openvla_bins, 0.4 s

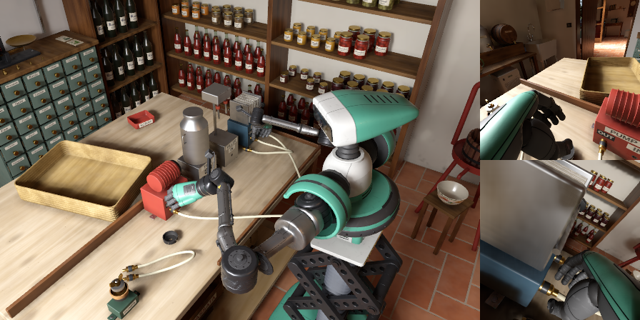R 81 -119 1983, -19 68 70, 54 -52 66, 32, tips 15 24 124, 21 70 125, 4 70 125, -12 68 121, -28 71 109. L -212 129 1418, -28 38 88, 94 -7 32, 32, tips 15 -23 125, 21 -70 125, 4 -70 125, -12 -70 122, -27 -73 109. Base. Camera 1192, 0 -79 -61

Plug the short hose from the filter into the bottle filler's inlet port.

117 151 100 147 110 111 86 128 129 128 128 126 129 128 127 128 128 128 129 129 128 128 128 128 128 128 128 128 85 128 128 128 128 128 128 128 128 128 128 128 128 128 128 128 128 128 128
